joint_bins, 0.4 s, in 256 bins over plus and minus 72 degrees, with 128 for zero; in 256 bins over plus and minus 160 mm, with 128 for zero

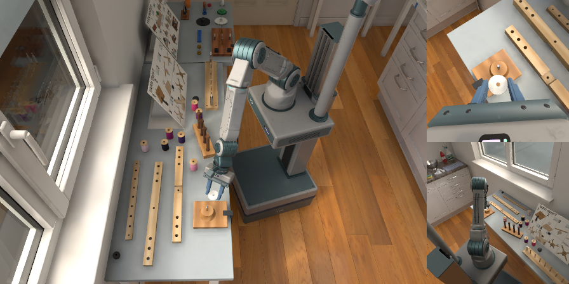R joints -26 41 17 109 121 -9 48, 508 379 880, 32 32 -89, 70 -71 0, 42. Torso joints 539. Base. Camera 701 989 2065, -18 -58 -79, -96 29 0

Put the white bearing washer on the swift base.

134 134 136 119 130 121 122 74 128 128 128 128
